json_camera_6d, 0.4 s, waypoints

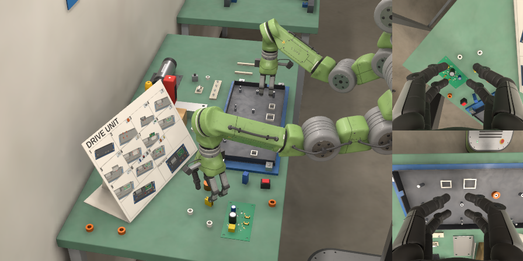R 275 -157 2054, 1 80 60, -19 59 -78, 27, tips 18 -21 147, 18 22 147, -18 21 146, -18 -21 146. L 42 177 1554, 3 79 61, -57 -49 66, 47, tips 18 36 147, 18 -26 147, -18 -26 147, -18 26 147. Base. Camera 1246, -2 -79 -61
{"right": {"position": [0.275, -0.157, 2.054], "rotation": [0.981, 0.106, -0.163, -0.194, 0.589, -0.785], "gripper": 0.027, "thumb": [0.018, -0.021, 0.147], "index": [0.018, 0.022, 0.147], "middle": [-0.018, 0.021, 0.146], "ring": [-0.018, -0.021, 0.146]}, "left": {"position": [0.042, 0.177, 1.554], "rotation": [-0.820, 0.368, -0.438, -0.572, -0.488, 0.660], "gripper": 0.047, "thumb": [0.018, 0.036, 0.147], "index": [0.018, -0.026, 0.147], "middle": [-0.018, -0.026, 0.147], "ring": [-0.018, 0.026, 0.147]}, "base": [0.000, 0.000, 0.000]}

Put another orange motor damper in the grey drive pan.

{"right": {"position": [0.275, -0.157, 2.055], "rotation": [0.981, 0.106, -0.162, -0.193, 0.592, -0.783], "gripper": 0.027, "thumb": [0.019, -0.021, 0.147], "index": [0.018, 0.023, 0.147], "middle": [-0.018, 0.022, 0.146], "ring": [-0.018, -0.022, 0.146]}, "left": {"position": [0.091, 0.178, 1.591], "rotation": [-0.617, 0.524, -0.588, -0.785, -0.360, 0.503], "gripper": 0.020, "thumb": [0.018, 0.024, 0.146], "index": [0.018, -0.017, 0.144], "middle": [-0.018, -0.017, 0.144], "ring": [-0.018, 0.017, 0.144]}, "base": [0.000, 0.000, 0.000]}
